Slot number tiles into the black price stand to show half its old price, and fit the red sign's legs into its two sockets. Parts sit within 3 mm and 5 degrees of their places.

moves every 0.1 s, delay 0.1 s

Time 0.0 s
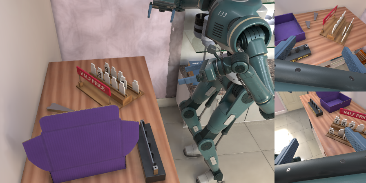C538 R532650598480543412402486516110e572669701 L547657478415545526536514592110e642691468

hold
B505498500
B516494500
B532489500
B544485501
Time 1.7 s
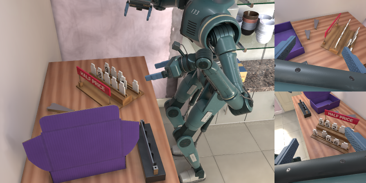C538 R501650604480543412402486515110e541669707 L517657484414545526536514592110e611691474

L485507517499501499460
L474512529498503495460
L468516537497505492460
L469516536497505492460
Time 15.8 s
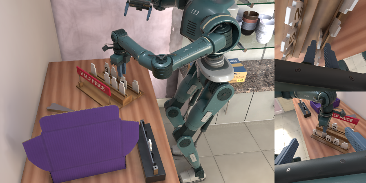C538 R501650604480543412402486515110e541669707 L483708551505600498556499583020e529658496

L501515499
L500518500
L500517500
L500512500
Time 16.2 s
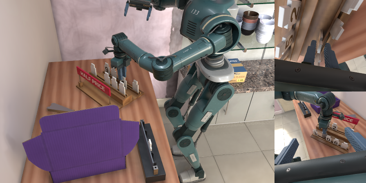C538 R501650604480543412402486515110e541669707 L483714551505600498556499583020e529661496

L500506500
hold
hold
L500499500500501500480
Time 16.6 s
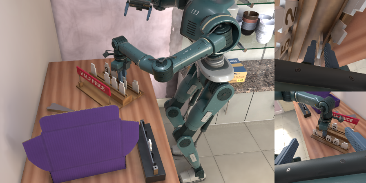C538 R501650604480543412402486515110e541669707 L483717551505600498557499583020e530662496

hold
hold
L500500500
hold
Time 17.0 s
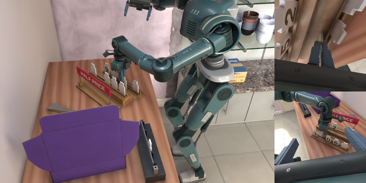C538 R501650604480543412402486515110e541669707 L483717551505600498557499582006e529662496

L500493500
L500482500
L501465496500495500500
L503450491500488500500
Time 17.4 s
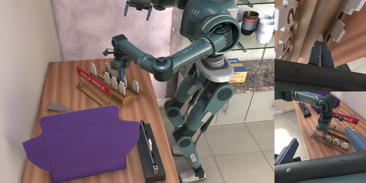C538 R501650604480543412402486515110e541669707 L483712551505600498557499582005e529659495

L506445482500478500500e503468484
L510448471500468500500e512460472
L514456459500463500500e521463465
L517465451500461500500
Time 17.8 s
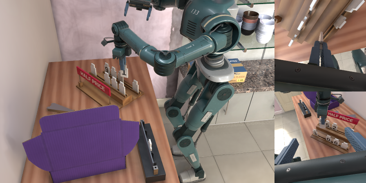C538 R501650604480543412402486515110e540670707 L486690542504600500524499597005e534645485

L518475446500461499500
L519483444500461499500
L520489442500461499500
L520494441500461500500
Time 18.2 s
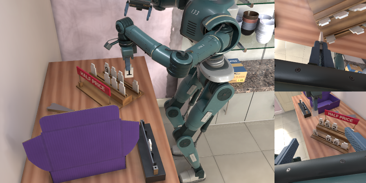C538 R501650604480543412402486515110e541669707 L494680519505600502469499595005e549641470

L520497441500462500500
L520499441499461500500
L520500440499461499500
L520501440500462499500
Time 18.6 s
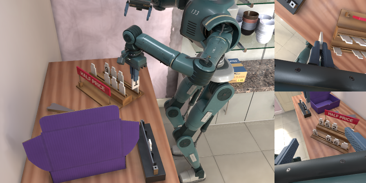C538 R501650604480543412402486515110e541669707 L502678494503600504423499563005e568642459

L519500440500462500500
L518500440500461500500
L517500439500462500500
L516500438500465500500
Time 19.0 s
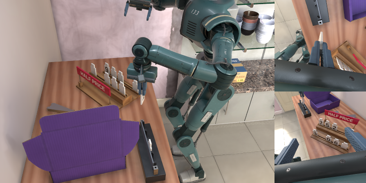C538 R501650604480543412402486515110e541669707 L510679469501600506401500512005e583642455

L515500435499474500500
L514500433499485500500
L512501431499494500500
L510503430e490496501
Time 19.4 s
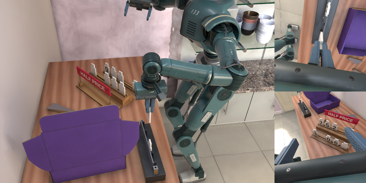C538 R501650604480543412402486515110e541669707 L516679442499600506402500479005e587641455

Re501497501 L507515440e486497502
L505531454499501500500
L502538472
L500535488
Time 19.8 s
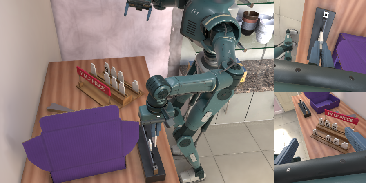C538 R501650604480543412402486515110e541669707 L520687419499600506402500478005e583642455

L498523498
L499510501500501500500
hold
hold
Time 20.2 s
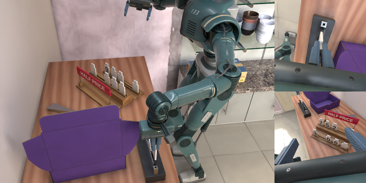C538 R501650604480543412402486515110e541669707 L520695417499600505402500479005e582644455

hold
hold
L499500501
hold
L499500501
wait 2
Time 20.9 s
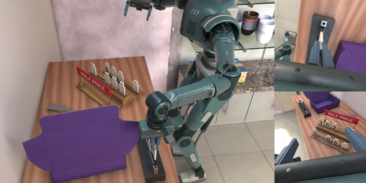C538 R501650604480543412402486515110e541669707 L519695418499600505402500479005e582644455

hold
L499501500
L498503501501500500500
L498505501
L499506500501500500500
L500506500
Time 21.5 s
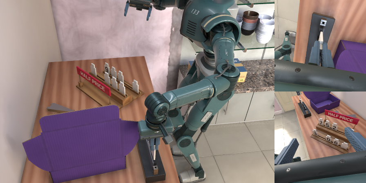C538 R501650604480543412402486515110e541669707 L519696418499600506402500479005e581644456

L500506500
L500506500
L500505500
hold
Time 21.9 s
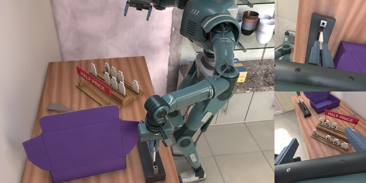C538 R501650604480543412402486515110e541669707 L519699418499600507402501479005e581645456

hold
hold
L500507500
L500514500
L500520500
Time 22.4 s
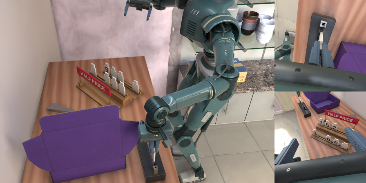C538 R501650604480543412402486515110e541669707 L519701418499600507402501479005e581645456

L500520500
L500515500
L500508500
hold
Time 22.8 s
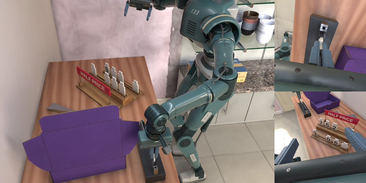C538 R501650604480543412402486515110e541669707 L519708418499600507402501479005e581647456

L500501501
hold
hold
L500501500501500500515
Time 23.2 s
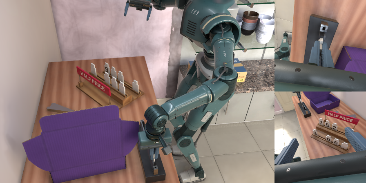C538 R501650604480543412402486515110e541669707 L519708418499600506402500479005e581647456

hold
hold
hold
L500497500
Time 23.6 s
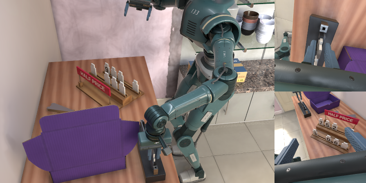C538 R501650604480543412402486515110e541669707 L519709418499600507402500479020e581647456

L500488500
L500476500
L500459499
L500446502499500500500
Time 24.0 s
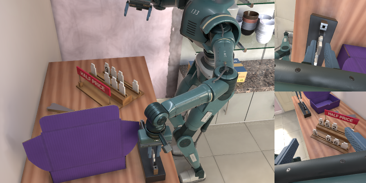C538 R501650604480543412402486515110e541669707 L519702418499600507402500479020e581645456

L498444515
L497451531
L495469549
L493486561
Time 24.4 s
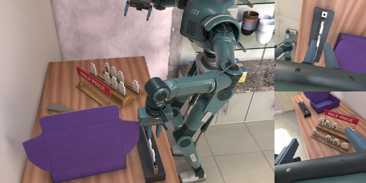C538 R501650604480543412402486515110e541669707 L518680426499600506402500479020e585641455

L490497567500501500500
L487500568500504500500
Re500500501 L483501567499513499500e487499501
L481502565497522499500e477498503
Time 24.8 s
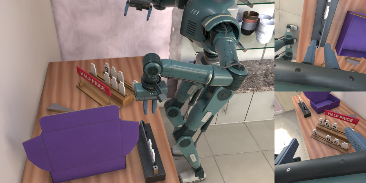C538 R501650604480543412402486515110e541669707 L513678454499600505401500484020e585641455

L478501562495529500500
L477501559494533501500
L476501557494535502500
L475500557494535502500
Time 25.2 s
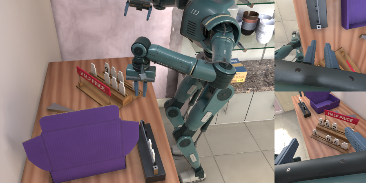C538 R501650604480543412402486515110e541669707 L504679479499600497403500526020e571641458

L474500558494534503500
L473500558495534504500e459496520
L473500557495534505500
L472499557496534506500
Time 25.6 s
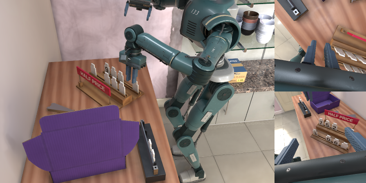C538 R501650604480543412402486515110e541669707 L493679503491599491428500569020e554640466

L472500559497534506500
L472501559497534506500
L473502559498534506500
L473503559499534507500
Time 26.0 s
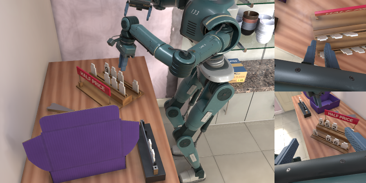C538 R501650604480543412402486515110e541669707 L482679528478597493470500595020e540640478

L473505560500534507500
L473507560500534507500
L473510561501535507500
L474514560503534507500
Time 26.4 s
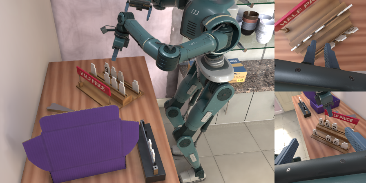C538 R501650604480543412402486515110e541669707 L470681553469595506519500598020e529643492

L476521557504534506500
L477528554504532506500
L481538545503525505500
L486544534503518503500
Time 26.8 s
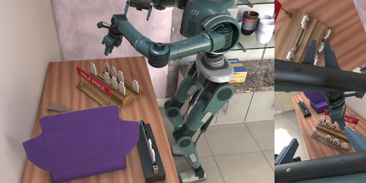C538 R501650604480543412402486515110e541669707 L461691577468591526562499579020e523650505

L492540519502509502500
L496531507
L498518501501500500500
hold
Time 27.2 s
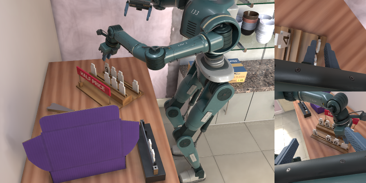C538 R501650604480543412402486515110e541669707 L458706584470590531571499571020e522657510

hold
hold
hold
L500500499
L501500498
